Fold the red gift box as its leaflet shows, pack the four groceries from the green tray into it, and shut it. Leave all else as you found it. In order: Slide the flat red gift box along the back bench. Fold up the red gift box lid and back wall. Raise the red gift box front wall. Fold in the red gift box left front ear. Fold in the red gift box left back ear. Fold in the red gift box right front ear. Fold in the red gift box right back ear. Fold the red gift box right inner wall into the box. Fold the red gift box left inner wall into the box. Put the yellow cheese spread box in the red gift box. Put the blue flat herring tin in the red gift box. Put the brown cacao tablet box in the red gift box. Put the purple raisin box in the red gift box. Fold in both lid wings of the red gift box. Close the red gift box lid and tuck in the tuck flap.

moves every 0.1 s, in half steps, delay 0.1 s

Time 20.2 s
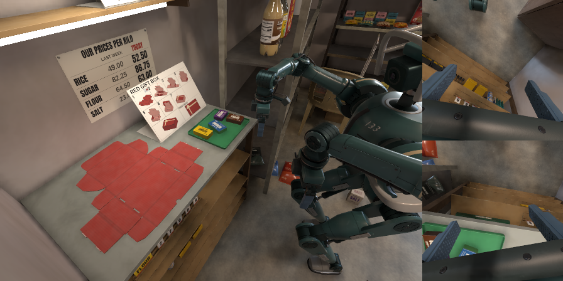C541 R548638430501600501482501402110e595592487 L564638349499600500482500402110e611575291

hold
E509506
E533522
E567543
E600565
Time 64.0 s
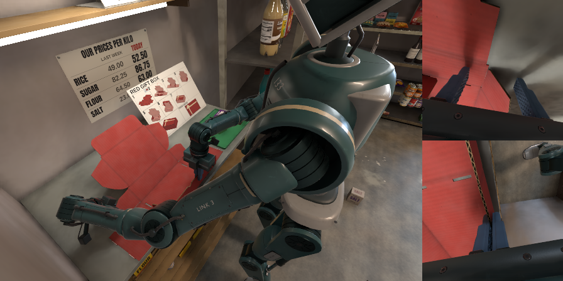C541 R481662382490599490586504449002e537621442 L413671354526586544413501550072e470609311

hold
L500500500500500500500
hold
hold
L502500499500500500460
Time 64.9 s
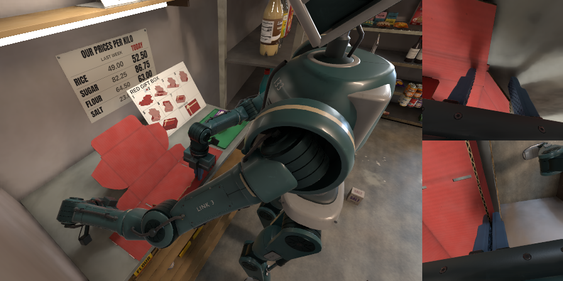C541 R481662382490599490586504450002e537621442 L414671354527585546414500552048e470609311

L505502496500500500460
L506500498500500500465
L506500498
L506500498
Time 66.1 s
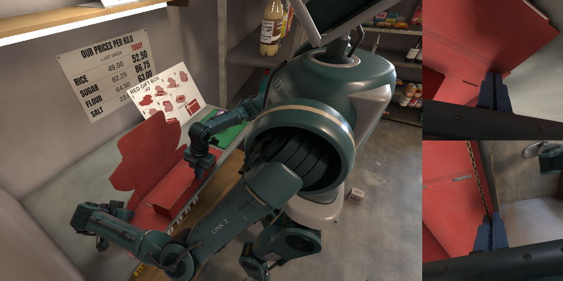C541 R481662382490599490586503449002e537621442 L420671351514586549402506517002e481618298

L532496503491436497500
L533496505491436497500e561530473
L532496509491434499500
L529498514492434502500
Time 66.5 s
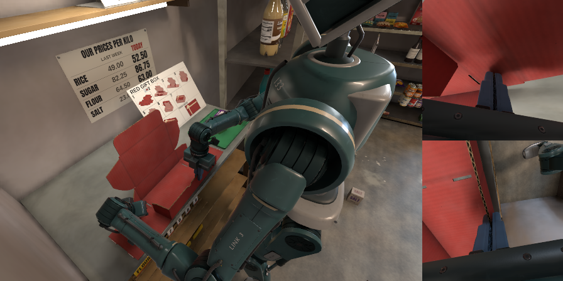C541 R481662382490599490586504449002e537621442 L427670351493589545405508470002e494625288

L526498517495434504500
L523498520495436504500
L522500523495434506500
L519504521498440507500
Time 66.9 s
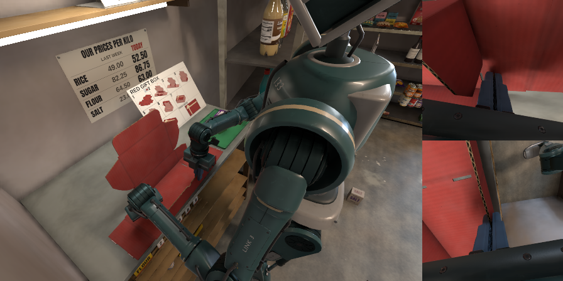C541 R481662382489599490586504449002e537621442 L433670355472590532428503430002e505631289

L517508516501450510500
L514516506506470513500
L510522499509488516500
L507520496505498511500
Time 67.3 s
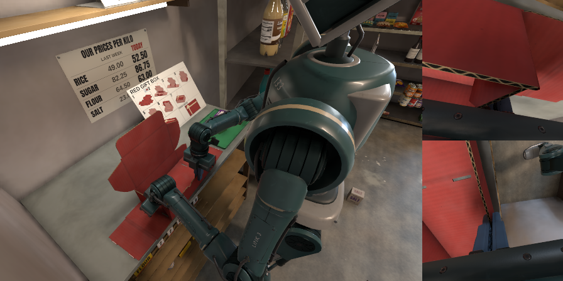C541 R481662382490599491586504450002e537621442 L437671358456587524452500413002e514637295

hold
hold
hold
R498498501500500500522
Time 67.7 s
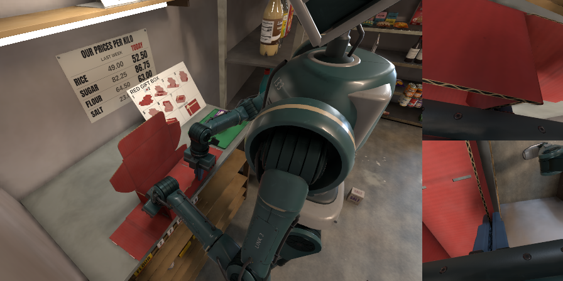C541 R482662382490599490586504450002e537621442 L437672358455586524452500412002e516637294

hold
hold
hold
R500498500
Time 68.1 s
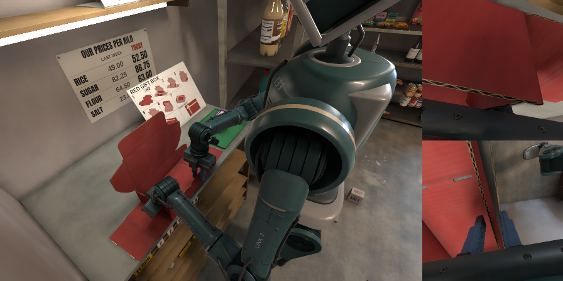C541 R481662382490599490586504450024e537621442 L437671358455586524452500412002e516637294

R502480501
R507458502498504501476
R519446509497522503500
R532452517497544505500
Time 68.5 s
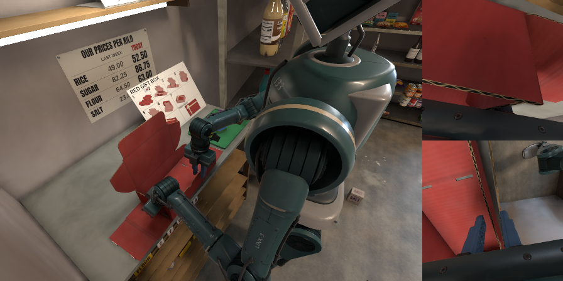C541 R483656383489599490585504447024e537620443 L437671358455586524452500412002e516637294

R546476528497570509500
R555498535493592512500
R559514541491602513500
R553520542487604512500
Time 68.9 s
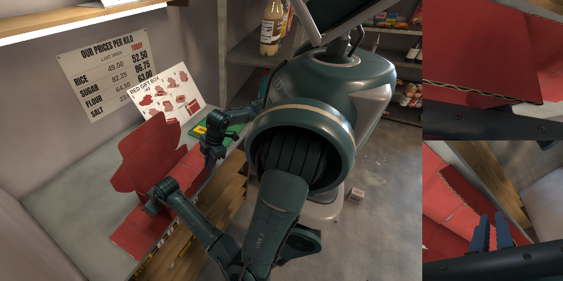C541 R493652389477597495545506411006e546627446 L437671358455586524452500412002e516637294

R545530545483604512500
R536540548480598510500
R518548553480584508500e589524502
R499550557481564508500e566512509
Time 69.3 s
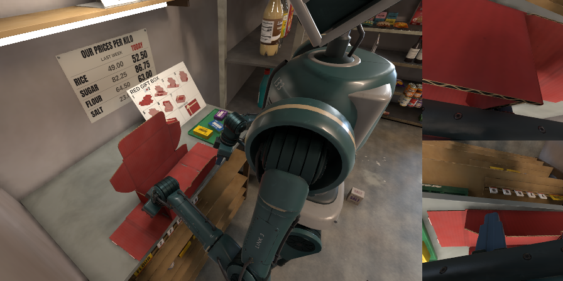C541 R502658399469595502474493404000e566636444 L437671358455586524452500412002e516637294

R460534554487536504500e519500513
R424514544488512502500
R401500518485498500500
R398498487483494499500
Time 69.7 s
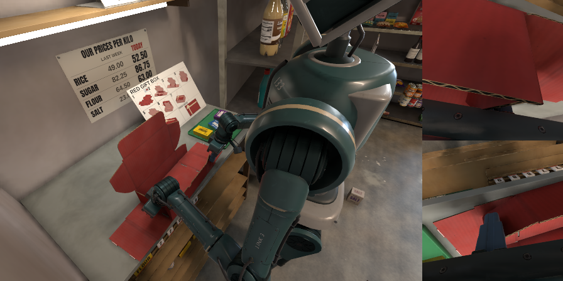C541 R494664408467594501453484413000e572637446 L437671358455586524453500412002e516637294

R411498450482496497500
R434500422482496495500
R474500401481498493500
R507500401485498492500
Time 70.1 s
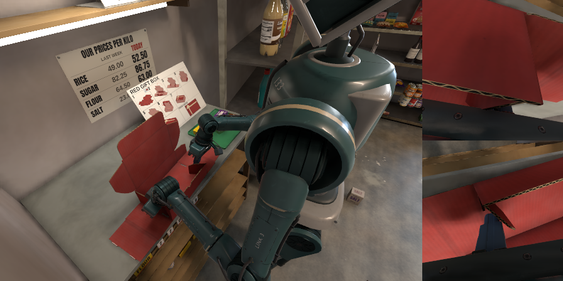C541 R475664397470594486456473415000e557635439 L437671358455586524453500412002e516637294

R516502436
R500502481
R466506525498500507500
R437508555496498516500
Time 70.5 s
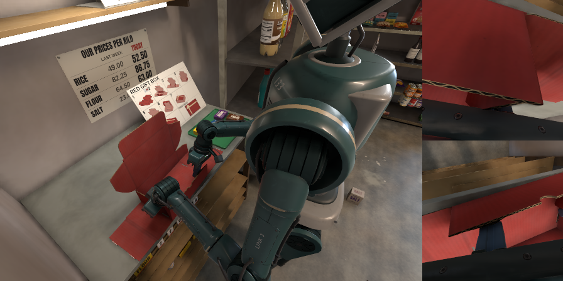C541 R476664387473594481456470416000e555635431 L437671358455586525452500412002e516637294

R438506576496494516500
R455500585496490516500
R488496591498482521500e535494573
R519492595500472527500
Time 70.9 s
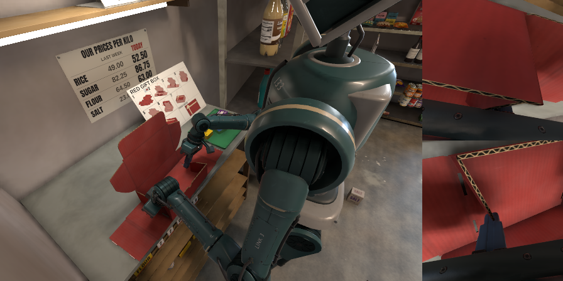C541 R466665403463590476464463414000e554633439 L437671358455586524452500412002e516637294

R531490595501468529500
R525492595499466532500
R510498595500466534500
R495502594498466534500
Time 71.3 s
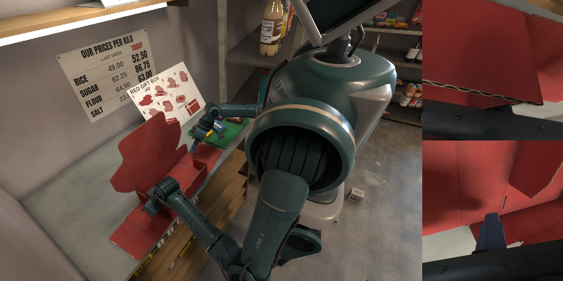C541 R471663423451580466494458410000e568632456 L437671358455586524452500412002e516637294

R466506581500468534500
R441510560503472530500
R434510518503480522500
R445508479502488512500
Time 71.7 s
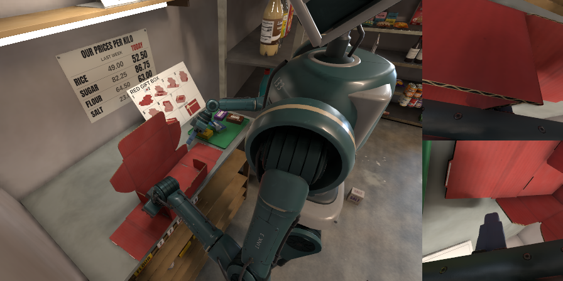C541 R463665438442568455522460411000e571627464 L437671358455586524452500412002e516637294

R477508453
R510506445499502498500
R540504440496514489500
R550502439496526480500
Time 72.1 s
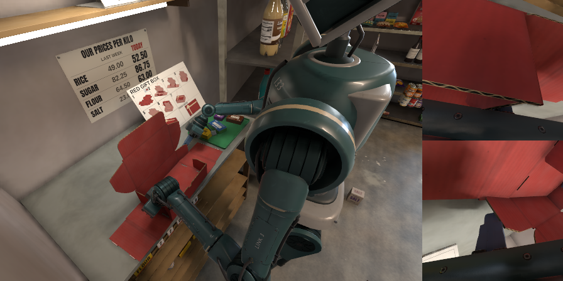C541 R461666429442567453525460412000e566629461 L437672357455586524453500412002e516637294

R541502431499540471500
R524502428505552463500
R505500427509560462500
R486500429511560467500
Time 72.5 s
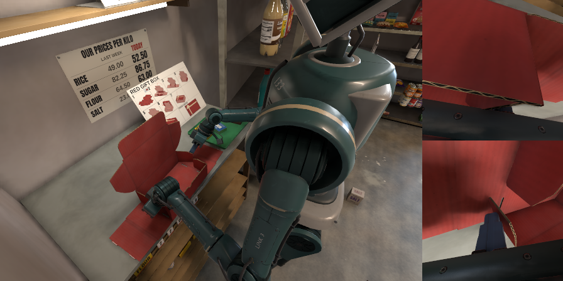C541 R468666416446579472488460409000e570634453 L437671358455586525452500412002e516637294

R465500435515552474500
R448500445519540480500
R431500460520524483500
R428500478517510486500
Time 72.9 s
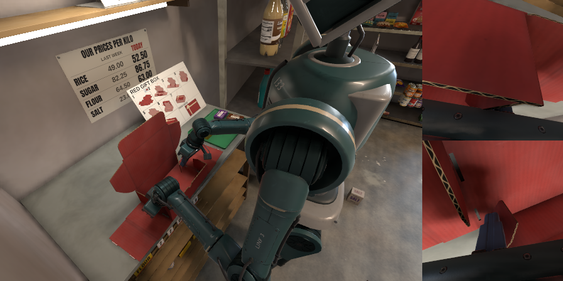C541 R460666404456590498452475416000e554635434 L437672358455586524452500412002e516637294

R451500492510502493500
R486496496
R530482489
R560464484502498501500
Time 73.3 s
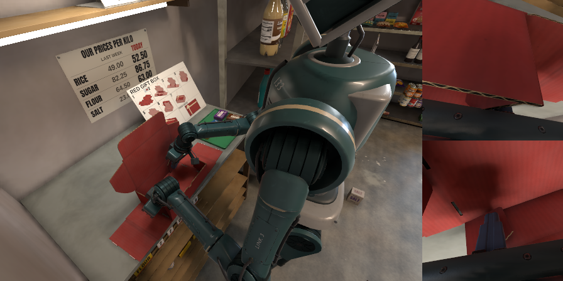C541 R453665402460591505450483415000e542629428 L437672358455586524453500412002e516637294

R567446492506496505500
R561434508507494508500
R555426523509492510500
R547432525509492510500
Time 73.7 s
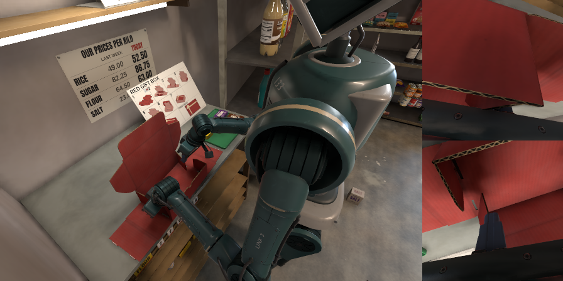C541 R465655401456590507452483414000e550633431 L437672358455586524452500412002e516637294

R528456516506494506500
R511484507
hold
hold
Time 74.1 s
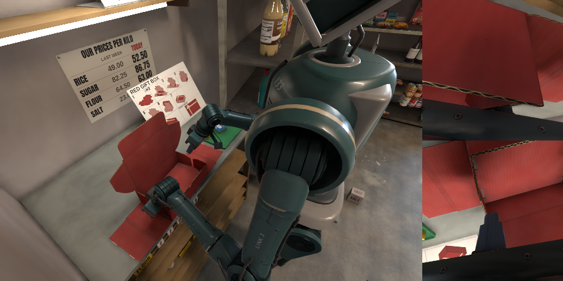C541 R471645404451587508457485411000e553634435 L437672358455586524452500412002e516637294

hold
R535504539514504512500
R571506581526508523500 L499516498503502503500
R592506601530510529500e625512587 L499516498508502500500
